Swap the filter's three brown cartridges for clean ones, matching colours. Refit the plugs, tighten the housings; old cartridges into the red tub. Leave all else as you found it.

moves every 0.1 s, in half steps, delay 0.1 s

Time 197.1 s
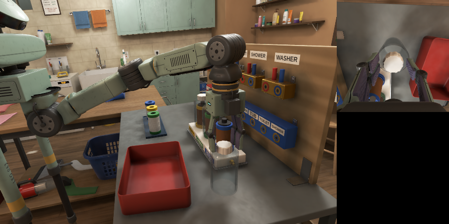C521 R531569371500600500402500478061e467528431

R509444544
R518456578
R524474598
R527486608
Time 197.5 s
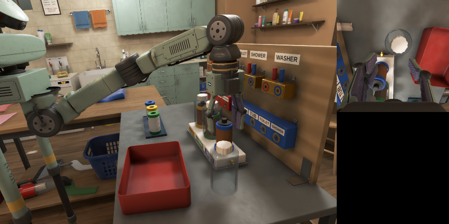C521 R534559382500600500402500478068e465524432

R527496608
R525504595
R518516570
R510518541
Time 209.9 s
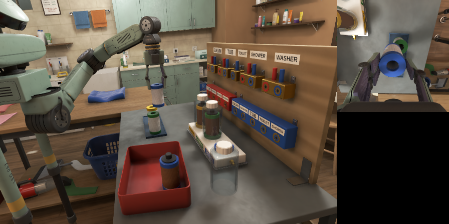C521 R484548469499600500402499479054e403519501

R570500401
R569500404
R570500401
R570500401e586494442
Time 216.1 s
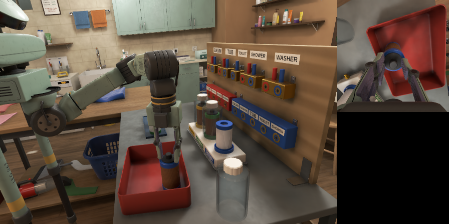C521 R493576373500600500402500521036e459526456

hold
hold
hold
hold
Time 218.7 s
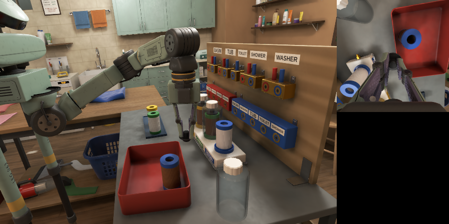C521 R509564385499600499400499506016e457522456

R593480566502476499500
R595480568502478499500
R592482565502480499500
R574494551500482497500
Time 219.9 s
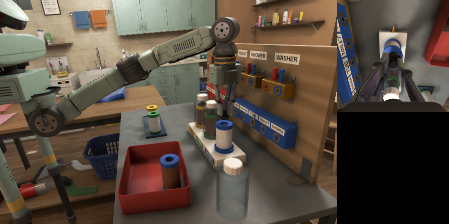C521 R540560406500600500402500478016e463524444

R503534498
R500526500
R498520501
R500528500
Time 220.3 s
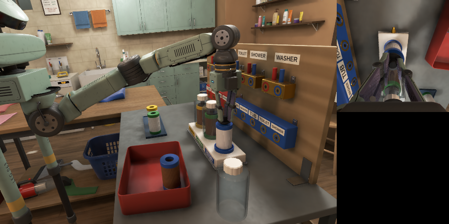C521 R541565406500600500402500478016e463526446

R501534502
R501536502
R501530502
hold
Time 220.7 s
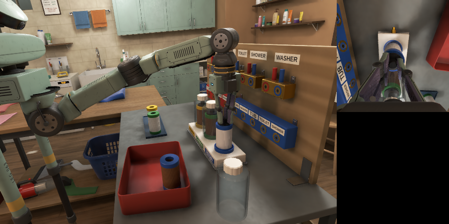C521 R541566406501600500402501479016e463527447

hold
R500516500
R498506501500500503514
R498504501
R498502501
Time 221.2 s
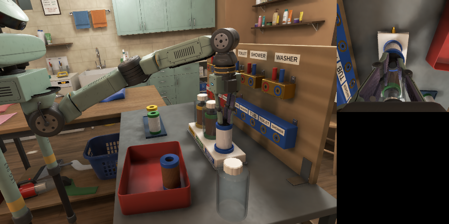C521 R540566406500600500402500479018e463527447

hold
hold
hold
R500500500500500500528
R502480499
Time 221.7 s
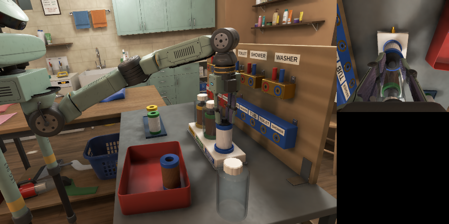C521 R540566406500600500402500479030e463527447

R499460493
R492460468
R483474440
R479490412
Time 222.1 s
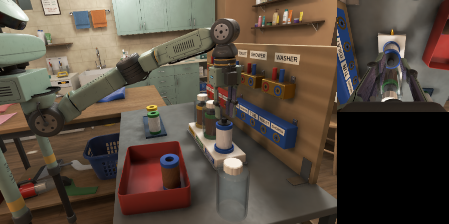C521 R539560402500600500402500478034e463525444

R475498397
R473504389e512506447
R473510392
R478520415
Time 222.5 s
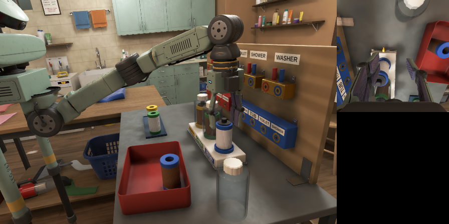C521 R534560381500600500402500479058e464524435

R486526444
R494518474
R498506491
hold
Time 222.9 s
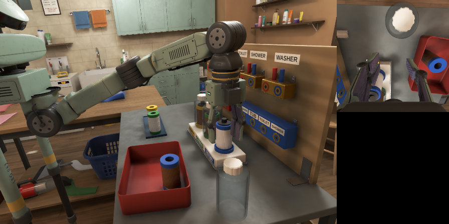C521 R531563371500600500402500478058e466526429

R498500501
hold
hold
R500496472
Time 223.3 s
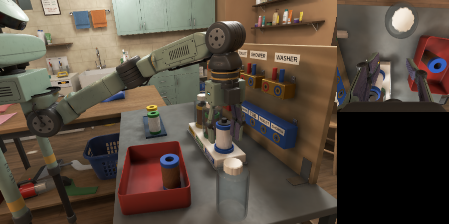C521 R531563371500600500402500478058e466526429

R501494440
R500490413
R501492408
R500502426
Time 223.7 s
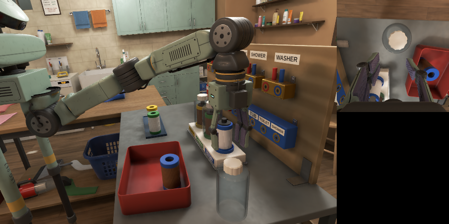C521 R531562358499600500402499479058e466526418

R500512452
R502512480
hold
hold
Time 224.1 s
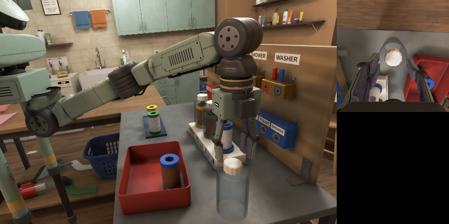C521 R531563350500600500402500478058e465528406

hold
R499516498
R500534497
R500538497
R500530500
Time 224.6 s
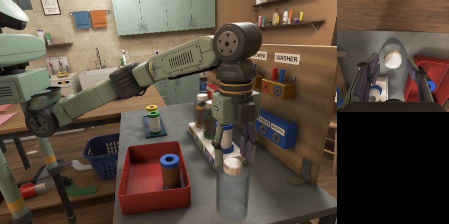C521 R531567349500600500402500479058e466529407

R500514500
R500506500
hold
R500500500500500500475
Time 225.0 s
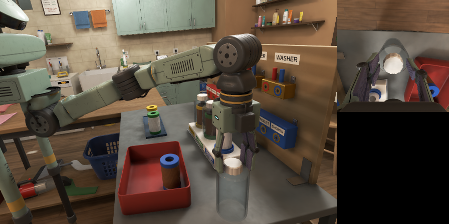C521 R531571349500600500402500479058e467531409

hold
hold
hold
hold
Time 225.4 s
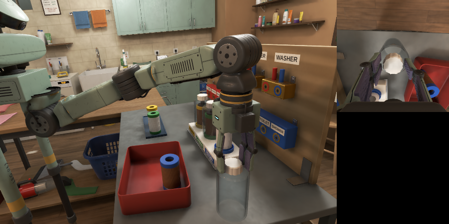C521 R531571349500600500402500479046e467531409

hold
hold
hold
hold
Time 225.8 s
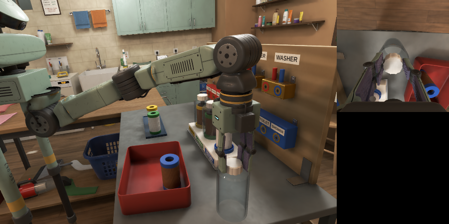C521 R531571349500600500402500479042e467531409

hold
R500474500
R500446503
R501418507
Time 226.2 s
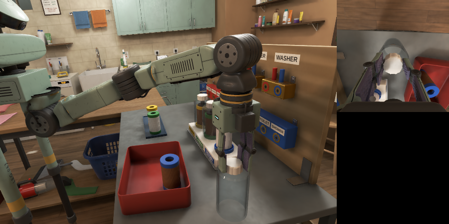C521 R531569349500600500402500478042e466530408

R501404517
R495400532497500492500
R486404547495500484500
R479410563491500476500
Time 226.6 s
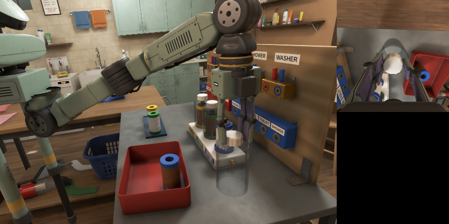C521 R531551352502600499402501479042e462523403

R474416570489500473500
R477428574493500478500e473464621
R487440580496500485500e481486589
R503458587499500493500e487496567
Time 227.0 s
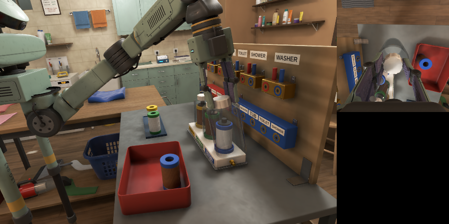C521 R526533367520598493404518478042e458511430

R512474595502500496500e485496558
R514488598504500499500
R513496594504498499500
R515500596504498499500
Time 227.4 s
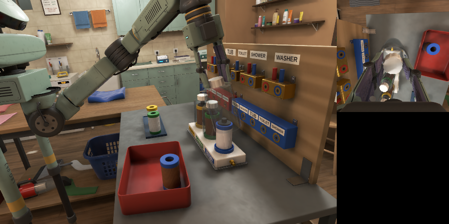C521 R528527385523597493405522478042e455511443

R515504593504500499500
R513510577506500501500
R508516552
R503512526
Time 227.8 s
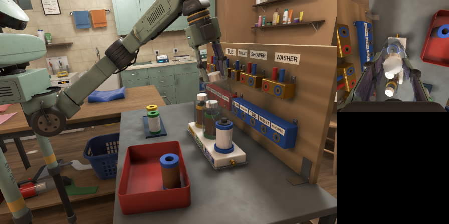C521 R531528404524597496405522478042e452511453

hold
hold
hold
R506518498501500504500
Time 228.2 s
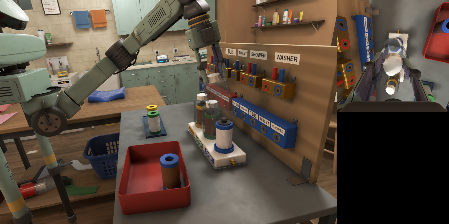C521 R532530407524597497405522478042e452512455

R513538497502500509500
R523552497502500516500
R528558496501500520500
R535570495501500524500
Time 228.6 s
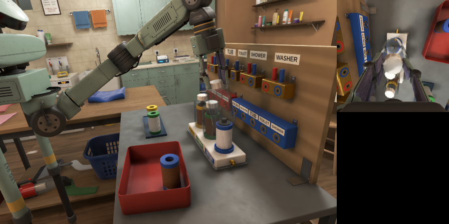C521 R534536407517598498404517479042e455515452

R537584496504500528500
R525580496503500520500
R509564498
R500538503
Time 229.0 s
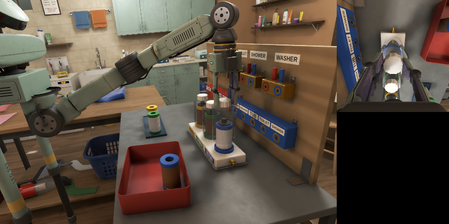C521 R541552405499600500402499479042e463524439

R498520501499504498500
R500508500500524500500
R502506499500546500500
R500506500498554501500
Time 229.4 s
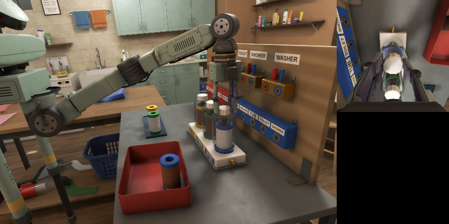C521 R541557406501600500401501485042e464526443

R500500500500546500500
R500500500500528500500
hold
hold
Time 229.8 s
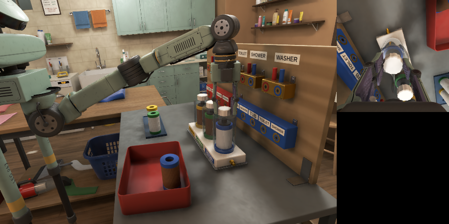C521 R541558406500600500401500516042e464527443

R500500500500538500500
R500500500500578500500
R502500499500604500500
R502500499500610500500
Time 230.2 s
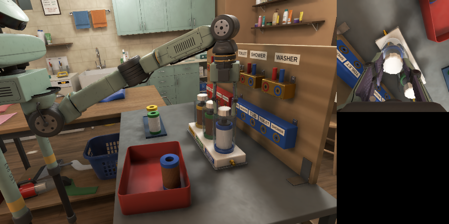C521 R540558406500600500409500542042e464527443

R502500499500618500500
R502500499500620500500
R502500499500622500500
R503500498500620500500
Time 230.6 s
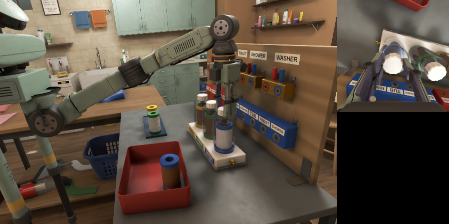C521 R540558406500600500468500595042e464528444

R503500498500622500500
R503500498500620500500
R502500496502618499500
R503500495502618499500
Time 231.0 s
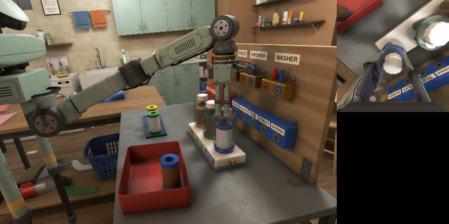C521 R540558406500600500550500587042e465529444

R503500495502622499500
R502500493500620500500
R501500494500620500500
R501500494499618498500
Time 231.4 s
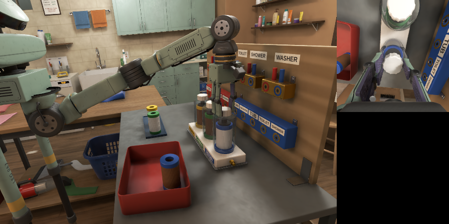C521 R541558407500600500598500520042e465529443

R501500494500622500500
R499500493500620500500
R499500493500620500500
R498500494500618500500
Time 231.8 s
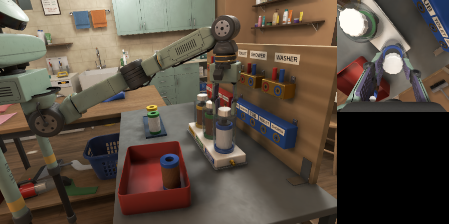C521 R541558406500600500580500440042e465530443

R498500494500618500500
R498500494500618500500
R496500495500604500500
R496502495498578501510
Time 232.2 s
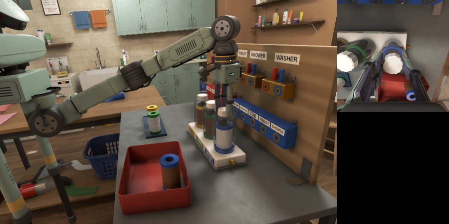C521 R541558406500600500509500400042e465530443

R498502497498544501500
R498502497500518500500
R499500498500504500500
R500500500500494500500
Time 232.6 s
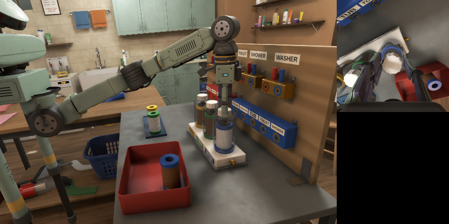C521 R541559406500600500472500404052e465531443

R500500503500460500500
R498500504500422500500
R500500503500394500500
R500500500500382500500e502504499
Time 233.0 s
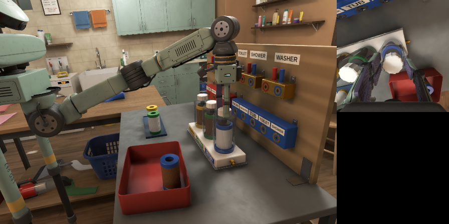C521 R541559406500600500499500400052e465531444

R500500500500378500500
R500500500500376500500
R500500500500376500500
R500500500500374500500
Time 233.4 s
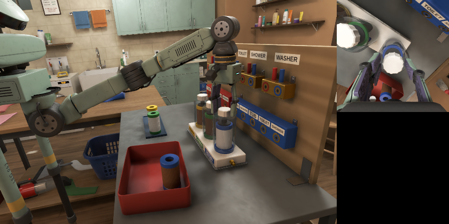C521 R541559406500600500575500434052e465531444

R500500500500374500500
R500498500500372500500
R500498500499374498500
R500500500499372498500
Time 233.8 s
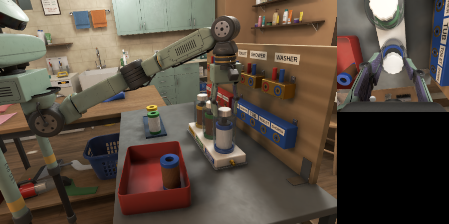C521 R541559406500600500599500516052e465530443

R501502502500374500500
R500500500500376500500
R500500500500376500500
R498500501500376500500
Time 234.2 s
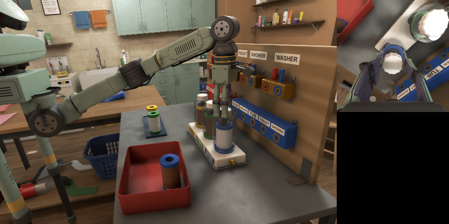C521 R541559406500600500549500587052e465529444

R500500500500376500500
R500500500500374500500
R500500500500376500500
R500500500500378500500
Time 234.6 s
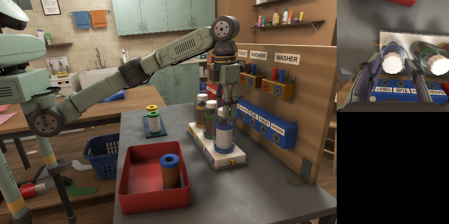C521 R541559406500600500463500593052e464528444

R500500500500382500500e502502499
R500500500500398500481
R500500500500436500500
hold
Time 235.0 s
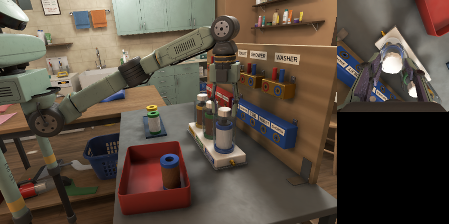C521 R541559406500600500407500537050e464528444

hold
hold
hold
R500500500500506500500
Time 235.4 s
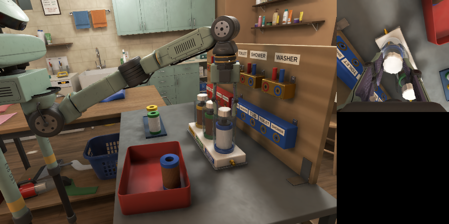C521 R541559406500600500404500528042e464527444

R500500500500536500500
R500500500500572500500
R498500501500598500500
R498500501500612500500
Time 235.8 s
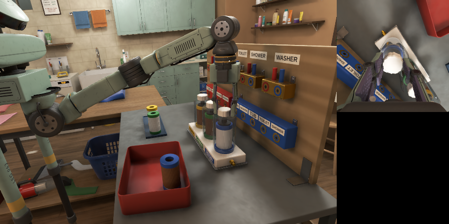C521 R541559406500600500413500550042e464528444

R497500500500616500500
R497500500500618500500
R498500501500616500500
R498500501500614500500
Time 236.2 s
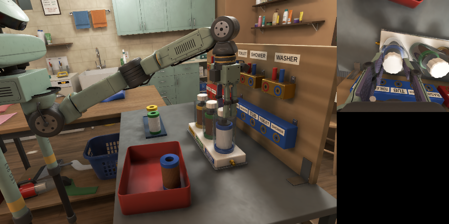C521 R541559406500600500477500597042e464529444

R498500501501614502500
R498500501501618502500
R498500501500618500500
R498500501500618500500
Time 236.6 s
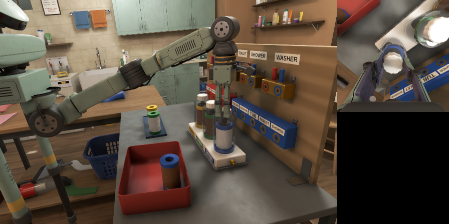C521 R541559406500600500555500584042e465529444

R498500501500618500500
R498500501500616500500
R498500501500614500500
R498500501500618500500
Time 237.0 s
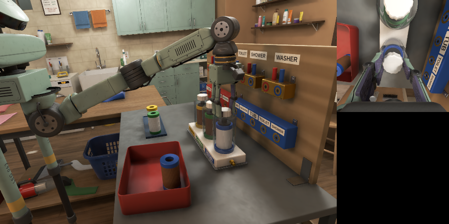C521 R541559406500600500599500516042e465530444

R498500501500618500500
R498500501502614499500
R498500501500616500500
R498500501500618500500
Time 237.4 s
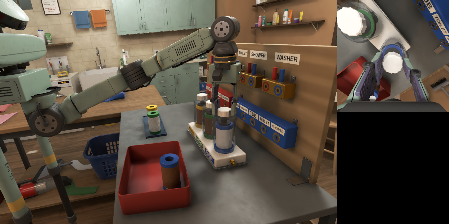C521 R541559406500600500579500438042e465531444

R498500501500618500500
R500500500500614500500
R500500500500600500500
R500500500500578500510
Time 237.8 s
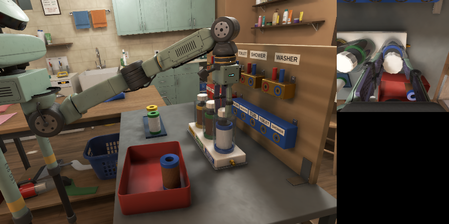C521 R541559406500600500509500400042e465531444

R500500500500544500500
hold
hold
hold
